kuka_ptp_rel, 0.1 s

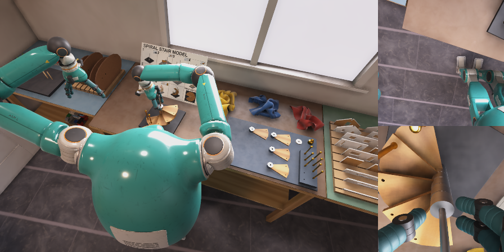R joints 107 18 -86 79 93 -93 75, 440 40 143, 6 -27 -96, 99 13 3, 31, tips 0 -25 145, 12 24 146, -12 23 146. L joints 89 100 -50 123 -63 102 -40, 322 331 326, 0 0 -100, 0 -100 0, 126, tips 0 75 145, 12 -74 147, -12 -74 147. Torso joints 476. Base. Camera -289 -164 992, 57 3 -82, 6 -100 0

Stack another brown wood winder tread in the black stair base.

R: PTP_REL {A1 1.52, A2 0.45, A3 0.78, A4 -0.12, A5 1.31, A6 -1.14, A7 -0.34}
R: GRIP(31.9)
